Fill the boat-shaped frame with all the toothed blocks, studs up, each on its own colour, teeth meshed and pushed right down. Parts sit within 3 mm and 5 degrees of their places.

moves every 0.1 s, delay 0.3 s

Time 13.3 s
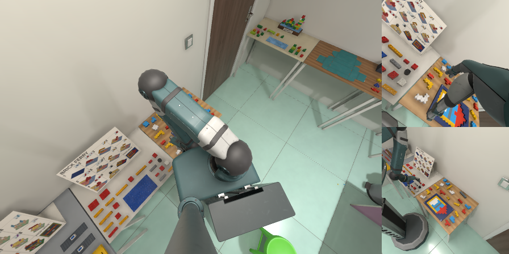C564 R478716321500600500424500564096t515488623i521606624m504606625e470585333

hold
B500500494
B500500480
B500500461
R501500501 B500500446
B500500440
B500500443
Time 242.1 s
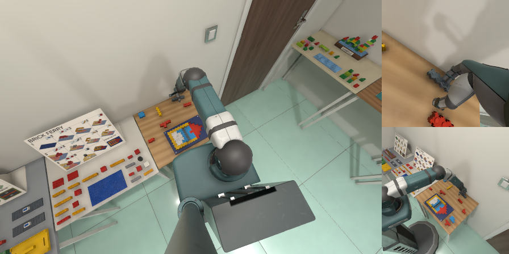C564 R474734429506598482466519592055t515512624i521582625m504582625e503609360

R495503482499498500500m499502500
R494503480499498500500
R494503480499498500500m500502501
R494503481499497499500m500502501
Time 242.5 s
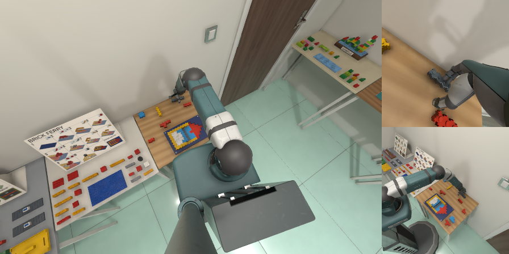C564 R473735426506598484465518592054t515512624i521582625m504581625e502607360

R494503482
R496503488m500502502
Rm501502502
hold
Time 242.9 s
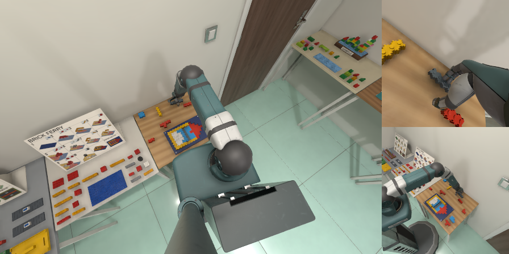C564 R471735419507598484461518591055t515512624i521582625m504582624e499603359

hold
R499496497t500511501i500489500m500489501
R499490498500500500500t500505500i500497500m500499500
R496490505505500502500t500511499i500493499m500496499
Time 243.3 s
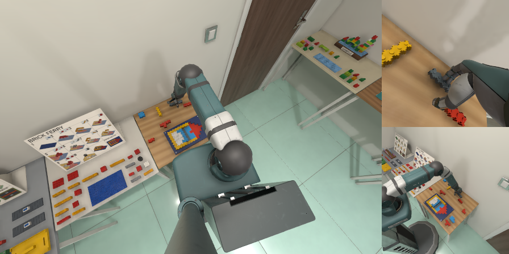C564 R470734417507598484461518590054t515512624i521582625m504581625e499603359

R494496510510500505500t501518496i500489498m500494498
R492501512514501507500t500502500i500495500m500495500
R493502511514501507500t499499501i500498501m500495500
R496501507t499497501i500501500m500500501
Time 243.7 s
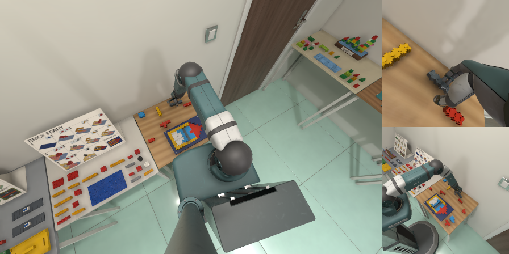C564 R469731418505599488461513591040t516521624i521575625m504577625e499600358

R498500503503500502500t500508499i500494499m500498500
Rt500502500i500497500m500499500
Rt500497501i500502501
R500500500500500500500
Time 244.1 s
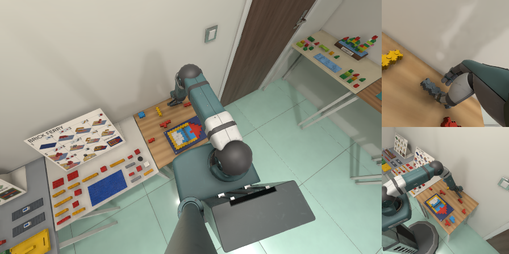C564 R466732422498600503461496592031t515525624i521570625m504572625e499603358

Ri500503500
hold
hold
R501507501501499499500
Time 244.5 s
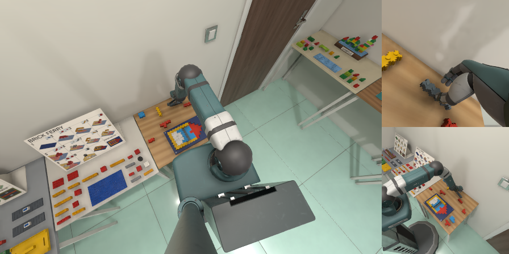C564 R466732423497600504461495592031t515524625i521570626m504571625e499603358

R502514502501497498500
R502518501501498498500
R501516500
R500510500
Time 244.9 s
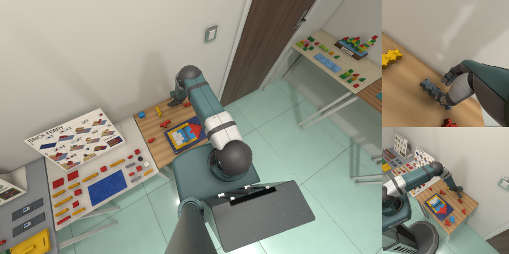C564 R467735423498600504460495591032t515523625i521570625m504571625e499606359

R500504500
hold
hold
Rt500505500i500496500m500495500
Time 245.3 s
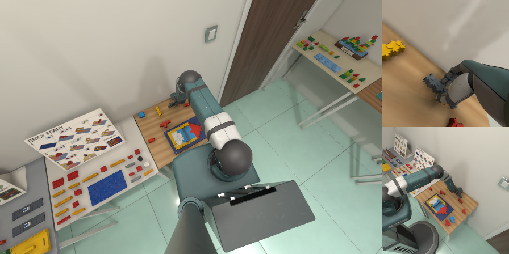C564 R467740423499600505459495591032t515523625i521570625m504571625e499610359

hold
Ri500496500m500495500
Rt500504499i500499500m500499500
R500500500499502501500t500505499i500498500m500499500
R502500501496511508500t500502500i500499500
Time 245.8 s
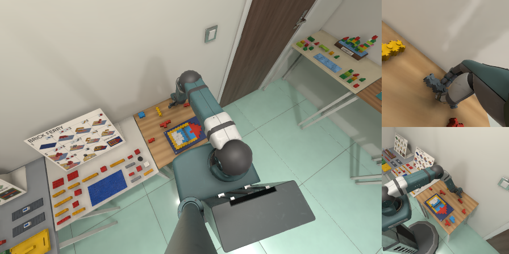C564 R467740423499600505459495591024t515527625i521567625m504567625e499610359

R503500502492523516500t500502500i500498500m500499500
R505501501491533524500t500502499i500497499m500498499
R506502500492538529500t500503499
R506503498497536532500t500502500i500498500m500498500
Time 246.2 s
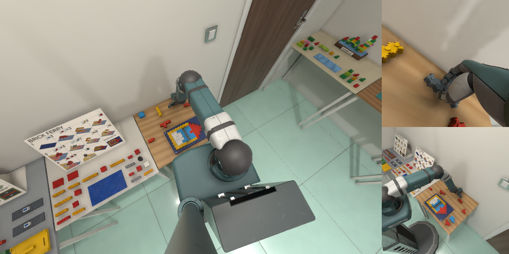C564 R467740423492600502470496595020t515530624i521566625m504566625e500610359

R506503497503531532500
R505503496509524531500t501503499
R505503496512518528500t501503499
R503502497509510518500t501502499m501500500
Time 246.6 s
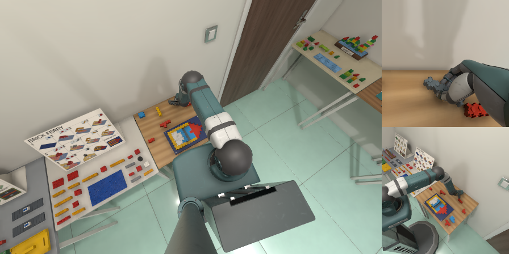C564 R467740423452588508521502598019t515530624i521565625m504564625e502614360

Ri500499499m500501500
Rt500501500
hold
Ri500499500
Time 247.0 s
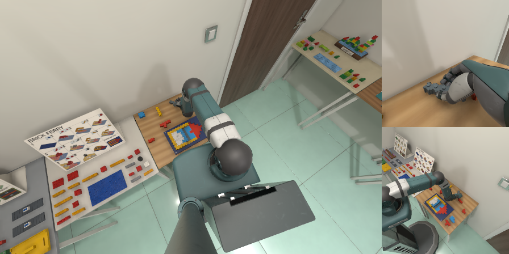C564 R468740423431566530541501591020t515530624i521566626m504564625e503622359

Rt500501500
Rt500499500i500501500m500501500
Rt500497500i500503500m500503500
Rt500496500i500504500m500504500
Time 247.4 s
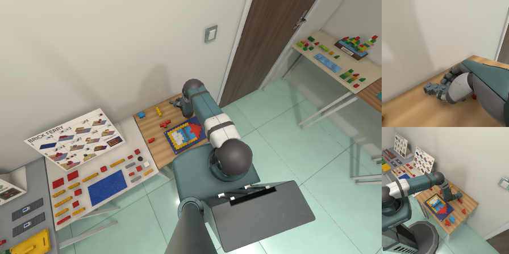C564 R468740423431566531541500591021t515529624i521566625m504565625e503622359

Ri500503500
Ri500501500
Rt500499500
R500499500t500499500
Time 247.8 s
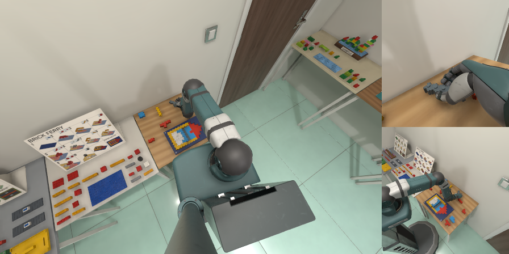C564 R468740423431566530541500591027t515526624i521569625m504568625e503622359

R500493500
R500486501
R500483501
R500483500
R500489499
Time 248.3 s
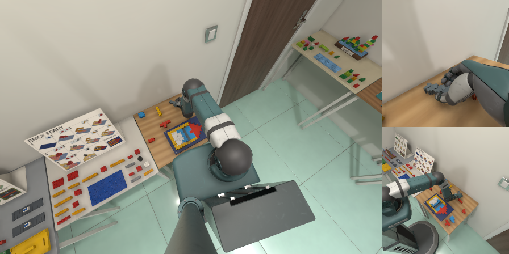C564 R468738423431566531541500591029t515525624i521569625m504569625e502619359

hold
hold
hold
R499499501498497495500t500488500i500511500m500512500
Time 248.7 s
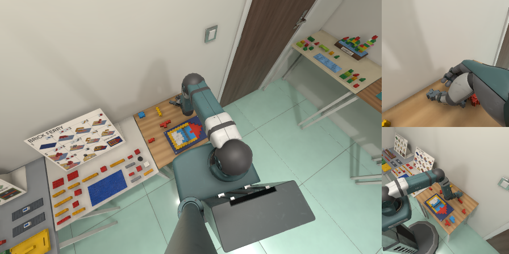C564 R468732423431566531541500591029t515525624i521569625m504569625e502615360

R499498501496494489500t500476500i500523500m500524500
R498498502494489482500t500468499i500533499m500533500
R497498502493486479500t500465494i500534494m500529497
R497498502494484479500m500522495
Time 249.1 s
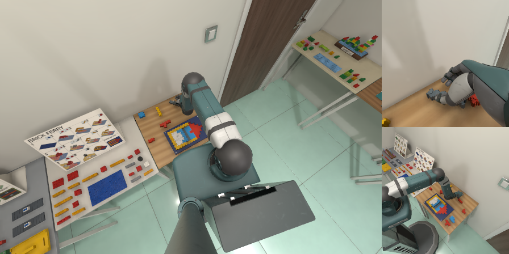C564 R468732423435572526537500593049t515515625i521579626m504580626e502612360

R497498502495484480500m500513496
R497498502497484482500m500507497
R498499501498484484500
R498499500499484485500
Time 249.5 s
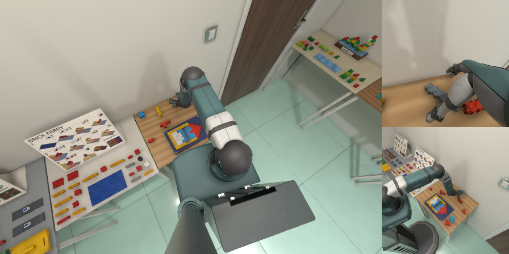C564 R468732423456589507516500599096t515482620i522612620m504611622e502605360

R497499500500483486500
R497500500501483487500
R498500499502484488500
R498500499503484488500
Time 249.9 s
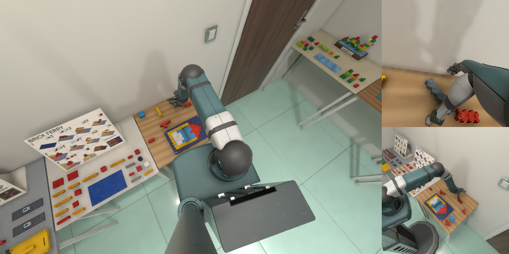C564 R467732423477597498492500600096t515480619i522613620m504614620e501603359

R498500499503483489500
R498500499503484489500
R498500498504484489500
R498500498505483490500
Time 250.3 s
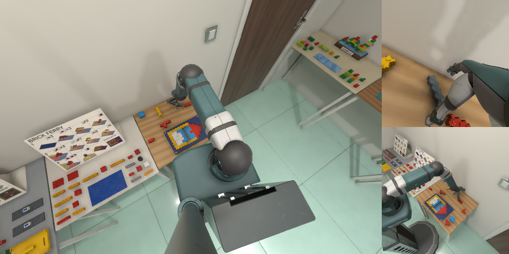C564 R467733423495600498468500595096t515480619i522613620m504614620e499603359

R498501498506483490500
R498501498506483490500
R498501497507483490500
R499501497508484491500
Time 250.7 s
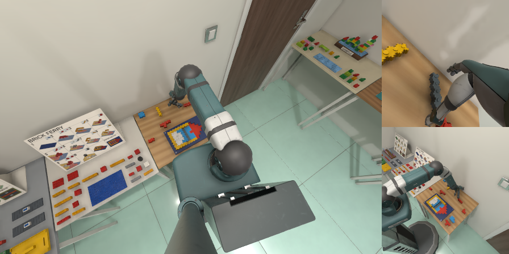C564 R467733422510599505446501584096t515480619i522613620m504614620e498603358

R499501497509484491500
R500501497510483490500
R500502496512483490500
R500502496513483491500
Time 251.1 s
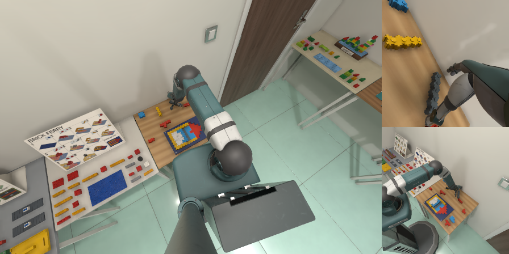C564 R467733422521596521427501569096t515480619i522613620m504614620e497603357

R500502496514484491500
R500502496513487493500
R500502498510491495500
R501501499505495497500
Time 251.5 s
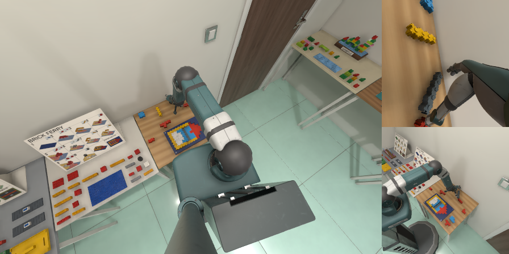C564 R467733421526586543413502549096t515480619i522613620m504614620e495604357

R501500500
hold
hold
hold
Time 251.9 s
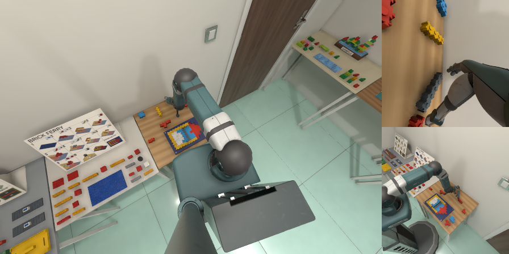C564 R467734421526580554409502541096t515480619i522613620m504614620e495605357

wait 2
R500499501497503502500t500512506i500488506m500489505
R500499502493506504500
R500498503489510506500t500512505i500487505m500489504
R500498503487513507500t500510501i500489501m500491501
R499498503487515509500t500508500i500488500m500487500
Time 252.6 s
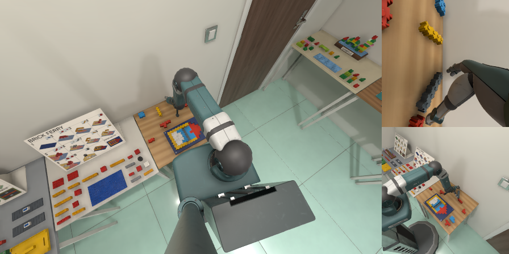C564 R467733421526583549411502545096t515488623i522606624m504607624e495605357

R499498503487516509500t500511500i500490499m500488500
R500499503488516509500t500511500i500489500m500488500
R501499504490516509500t500512500i500488500m500488500
R501499503491516509500t500511500i500488500m500488500
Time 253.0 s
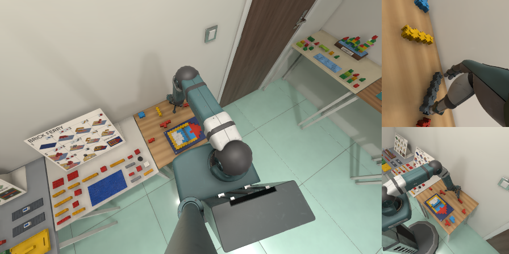C564 R467733421524594527422502563077t515499624i521591625m504593625e496603357

R501499503492516509500t500511500i500488500m500488500
R501499502493515509500t500510500i500495500m500488500
R502499502494515508500t500510500i500495500m500495500
R502499502494515509500t500503500i500496500m500496500
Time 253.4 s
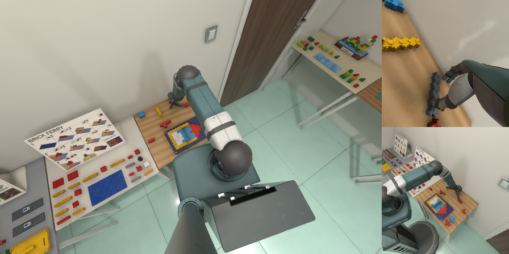C564 R467733422515598509439502579049t515513625i521577625m504578625e498603358

R501499502495516509500t500503500m500498500
R502500501496516510500
R502500501496516510500t501508498i500495499m500496499
R502500501497515509500t501503500i500498500m500499500
